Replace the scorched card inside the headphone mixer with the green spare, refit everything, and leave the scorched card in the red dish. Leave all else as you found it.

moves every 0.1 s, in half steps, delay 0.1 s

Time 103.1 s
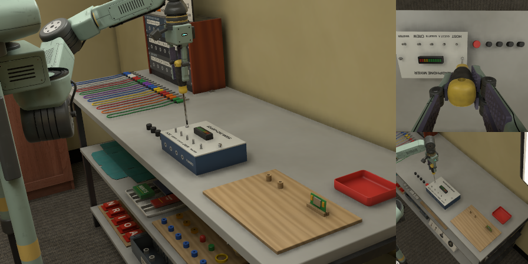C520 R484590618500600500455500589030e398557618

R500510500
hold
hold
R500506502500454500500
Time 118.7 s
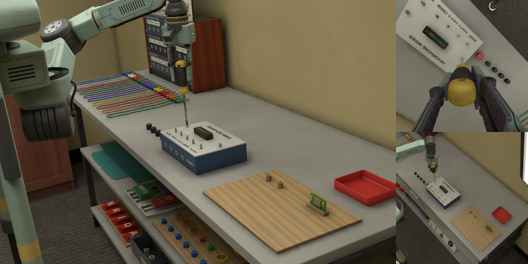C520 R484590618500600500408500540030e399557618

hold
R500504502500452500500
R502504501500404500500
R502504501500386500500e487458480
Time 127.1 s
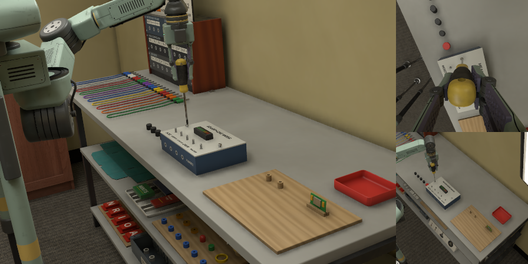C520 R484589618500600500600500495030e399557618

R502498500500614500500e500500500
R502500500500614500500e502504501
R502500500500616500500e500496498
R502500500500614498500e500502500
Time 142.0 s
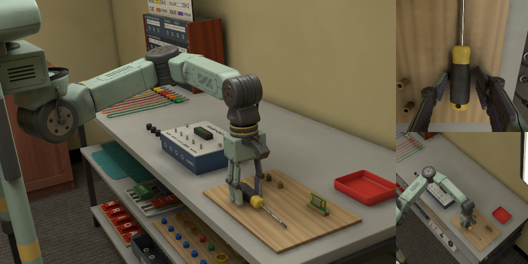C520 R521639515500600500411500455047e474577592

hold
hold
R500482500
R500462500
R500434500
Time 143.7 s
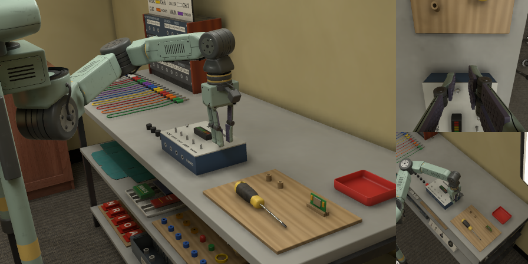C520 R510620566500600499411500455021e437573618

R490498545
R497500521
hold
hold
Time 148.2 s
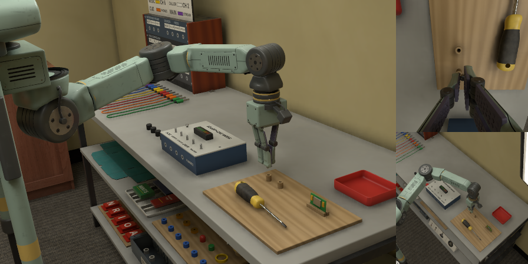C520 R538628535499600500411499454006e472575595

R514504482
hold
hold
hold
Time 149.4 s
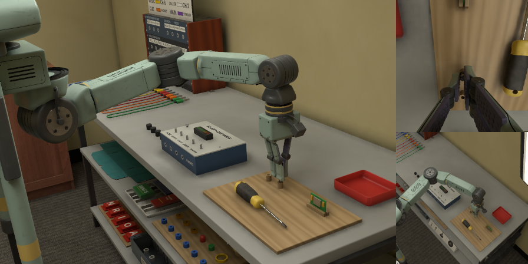C520 R543633528500600500411500454006e477577590

R500518500
hold
R500502500
hold
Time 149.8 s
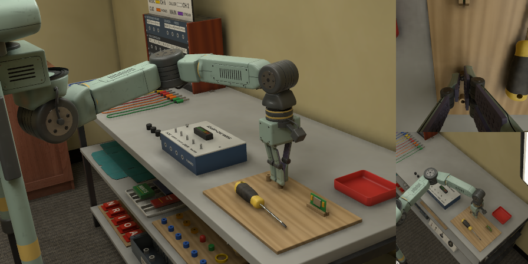C520 R543636528500600500411500454006e477579590

hold
R500500500500500500514
hold
hold
hold
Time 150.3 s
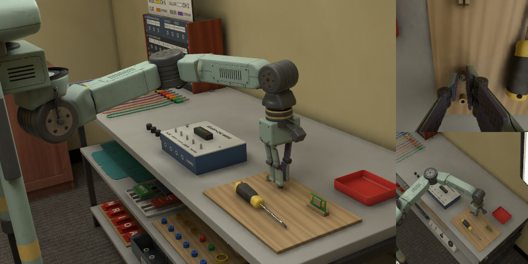C520 R543636528500600500411500454020e477579590

hold
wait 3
R498482500
R495464505
R487444522
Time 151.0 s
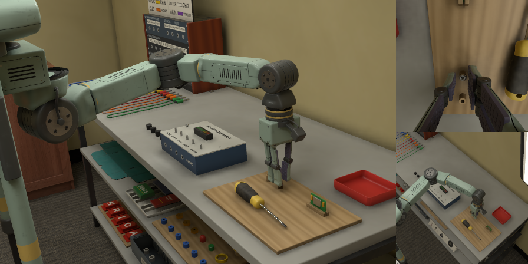C520 R543633528500600500411500454020e476577590

R475438541
R460450565
R449474580
R445488587
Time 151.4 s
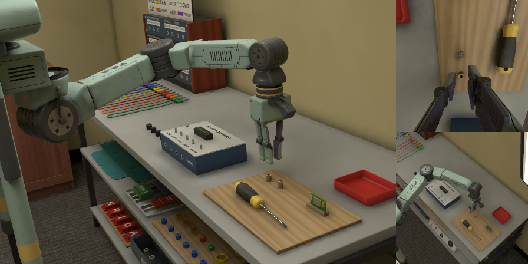C520 R537623537500600500411500454020e470572596

R446490585
R445492587e427508554
R445492587
R444492591
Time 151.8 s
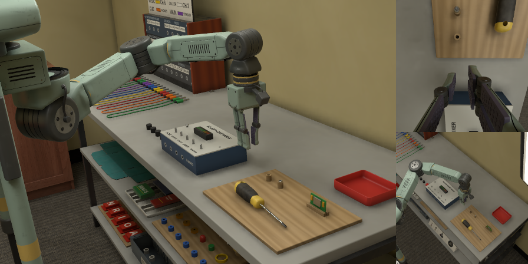C520 R524620558501600500411500454020e449573612

R445490589
R446490585e417484530
R445492587e408474526
R445490589e410482521
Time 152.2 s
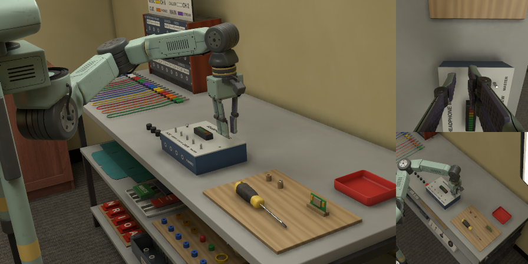C520 R511618577500600500411500454020e430570619

R445490587
R445490587
R445490587
R445492589e420480500
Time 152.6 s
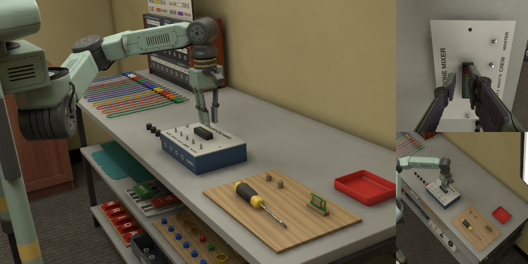C520 R499616596500600500411500454020e412571622

R445494589e423476496
R448498582e431490496
R455510570e446508498
R472522546e467518502
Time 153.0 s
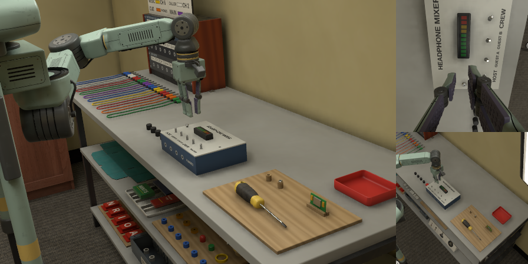C520 R487615614500600500411500454020e397569621

R488530519e486520503
R499522502e494508501
Re500502500
hold
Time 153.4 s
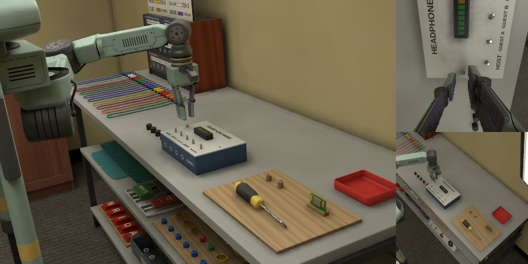C520 R485620618500600500411500454020e395571622

hold
R500510500
R500522500500502500500
R500528500
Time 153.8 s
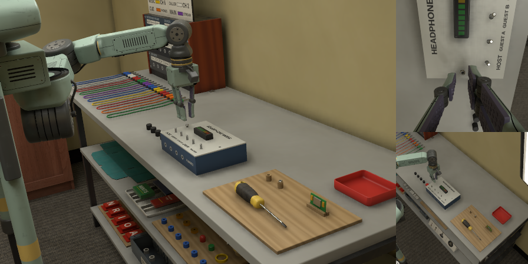C520 R485621618500600500411500455020e395572622

R500526500
R500518500
R500510500
R500504500
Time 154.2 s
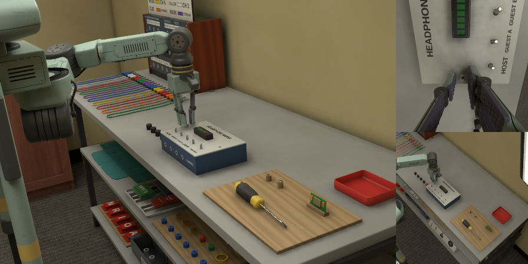C520 R485626618500600500411500455020e395574622

hold
R500500500500500500480
hold
hold
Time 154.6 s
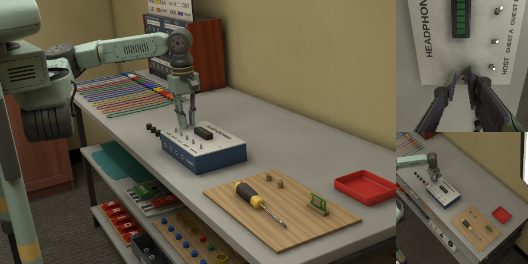C520 R485626618500600500411500455015e395574622

hold
hold
hold
hold
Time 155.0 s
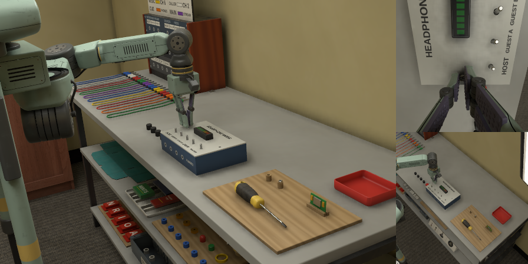C520 R485626618500600500411500455007e395574622

hold
hold
hold
R500496500
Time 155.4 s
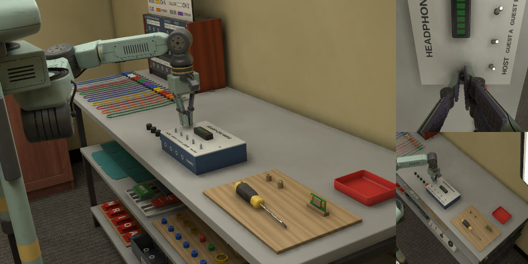C520 R485626618500600500411500455006e395574622

R500490500
R500486500
R500484500
R500480500
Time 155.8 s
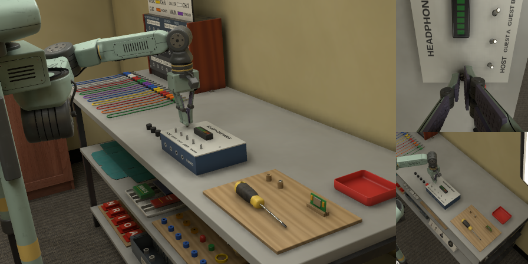C520 R485624618500600500411500455006e395574622

R500480500
R500488500
hold
hold
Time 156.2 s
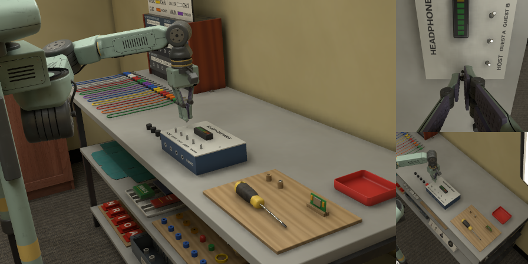C520 R485621618500600500411500455006e395572622

hold
R501482498
R508464490
R524462463
R542474436
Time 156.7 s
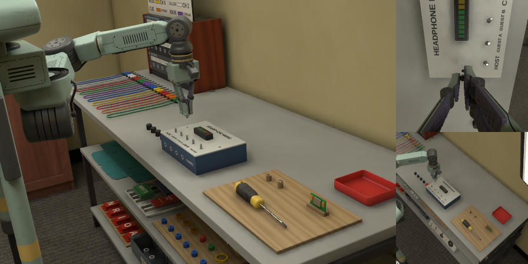C520 R486616616500600500411500455006e396570622

R552490418
R557504412
R559512410
R559514410
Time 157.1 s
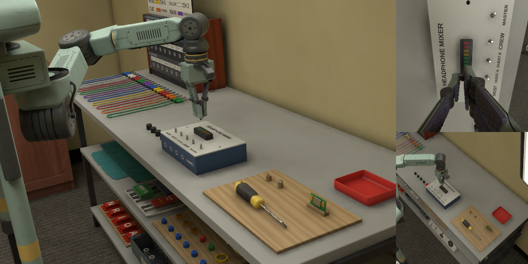C520 R499615596499600500411500455006e414565621

R560512408
R559510410
R560512408500498498500
R560512408
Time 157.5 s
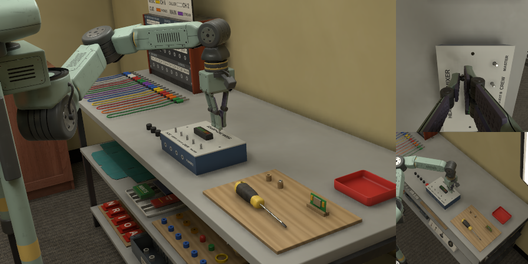C520 R513618576500600500411500455006e432564617

R561512410
R560512408
R560512408
R559512410
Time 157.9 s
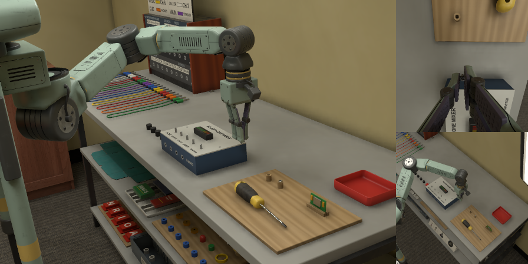C520 R526620557500600500411500454006e452563608

R556518415
R550526424
R532532453
R512534483
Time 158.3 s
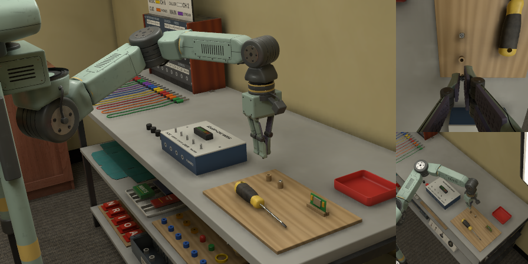C520 R536626541500600501411500454006e466565598

R501522498
hold
R500500500
hold
R500502500
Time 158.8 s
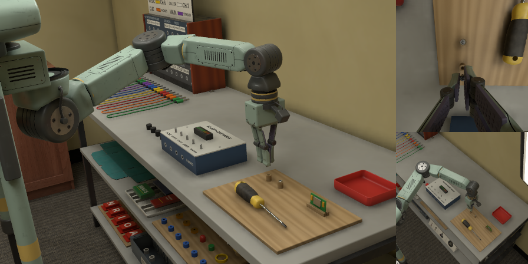C520 R536628541500600500411500454006e466567598

R503510495
R504518493
R504520493
R503516495
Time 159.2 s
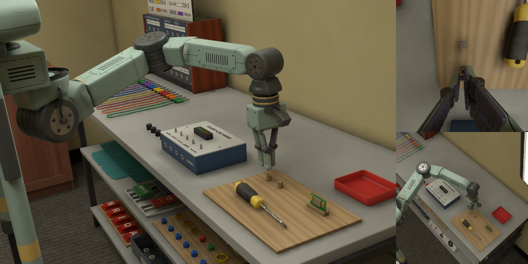C520 R537631540500600500411500454006e467568598

R501514498
R500514500
R500514500
R500516500
